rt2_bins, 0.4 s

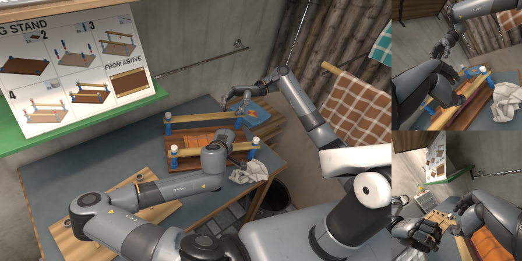R 626 -68 1093, -59 64 -49, 70 71 8, 36, tips 17 21 124, 26 73 125, 6 73 125, -15 73 121. L 510 -27 1015, 30 -31 -90, -80 43 -42, 37, tips 17 -20 123, 26 -74 125, 6 -74 124, -15 -74 121. Base. Camera -51 303 1730, 66 -23 -71, -27 -96 7

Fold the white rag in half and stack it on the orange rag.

0 128 128 128 128 128 128 160 128 128 128 128 128 128 128 128 128 128 128 128 120 103 93 142 135 153 154 128 128 128 128 128 128 128 128 128 128 128 128 128 128 128
